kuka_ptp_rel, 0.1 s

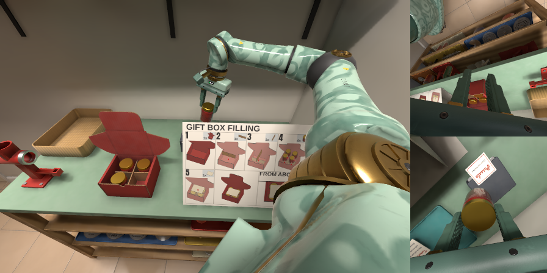R joints 113 77 -104 92 -115 99 -118, 479 -481 245, 16 7 -98, 96 20 17, 50. L joints 80 53 -64 91 132 -107 -19, 521 255 237, 2 -39 -92, 100 0 2, 24. Torso joints 337. Base. Head -48 42. Camera 123 -63 580, 50 -55 -67, -74 -67 0

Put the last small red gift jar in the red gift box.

R: PTP_REL {A1 0.75, A2 -1.68, A3 0.43, A4 1.44, A5 0.51, A6 0.48, A7 2.82}
R: GRIP(39.7)
L: PTP_REL {A1 -0.10, A2 -0.04, A3 -0.01, A4 -0.06, A5 -0.10, A6 0.08, A7 -0.08}
